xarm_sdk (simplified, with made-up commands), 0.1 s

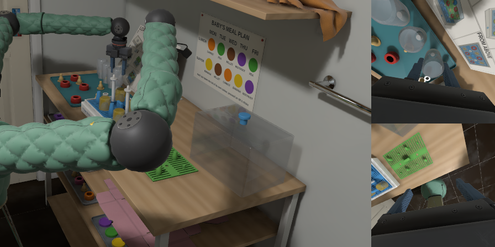R 600 -129 313, 0 0 -100, 0 -100 0, 110. L 640 648 112, 0 0 -100, 77 -64 0, 47. Camera 257 -1306 798, 33 85 -42, 94 -31 10
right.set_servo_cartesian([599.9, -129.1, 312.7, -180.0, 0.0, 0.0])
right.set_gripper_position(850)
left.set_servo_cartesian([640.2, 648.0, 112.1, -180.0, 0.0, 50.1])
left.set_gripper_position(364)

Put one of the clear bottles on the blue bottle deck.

right.set_servo_cartesian([599.7, -129.4, 312.8, -179.9, 0.0, 0.0])
left.set_servo_cartesian([640.8, 640.4, 153.8, -179.9, 0.0, 49.6])
left.set_gripper_position(289)
